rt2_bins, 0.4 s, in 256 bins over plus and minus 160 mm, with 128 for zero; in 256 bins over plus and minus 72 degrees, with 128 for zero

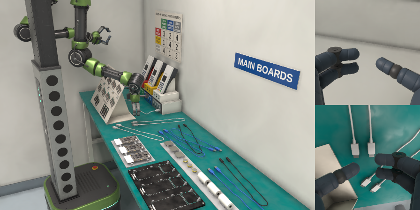R 280 -345 871, 0 0 -100, -30 -95 0, 21, tips 0 -20 129, 12 18 130, -12 18 130. L 392 235 1263, 98 4 19, 19 1 -98, 23, tips 0 20 130, 12 -20 130, -12 -19 130. Base. Camera -414 -1726 1557, 49 79 -38, 85 -52 0

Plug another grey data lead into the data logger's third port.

0 128 121 88 128 128 125 213 128 128 128 128 128 128 128 128 128 128 128 128 128 128 128 209 128 128 128 128 128 128 128 128 128 128 128 128
